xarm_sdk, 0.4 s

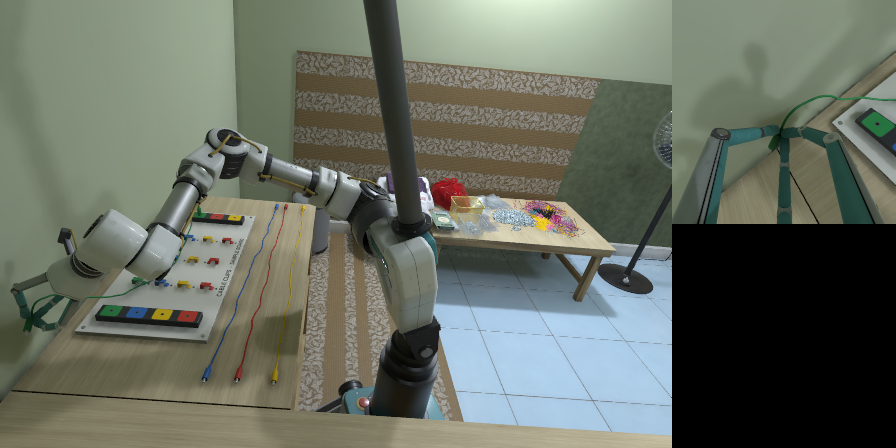R 843 7 134, 64 -24 -73, -77 -16 -62, 3, tips 0 -14 198, 2 0 199, -6 4 199. Base. Camera 465 718 732, -25 -83 -49, -97 24 8
arm.set_servo_cartesian([843.0, 6.9, 134.3, -139.5, -16.6, -92.2])
arm.set_gripper_position(13)
arm.move_thumb(0.0, -14.3, 198.4)
arm.move_index(1.8, 0.5, 198.6)
arm.move_middle(-5.6, 4.4, 198.8)
base.move(0.0, 0.0, 0.0)

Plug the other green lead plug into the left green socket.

arm.set_servo_cartesian([804.7, -51.5, 161.0, -156.2, -48.4, -77.9])
arm.set_gripper_position(22)
arm.move_thumb(0.0, -4.5, 195.0)
arm.move_index(-11.0, -6.8, 192.4)
arm.move_middle(8.0, -4.2, 192.7)
base.move(-0.2, 0.0, 0.0)
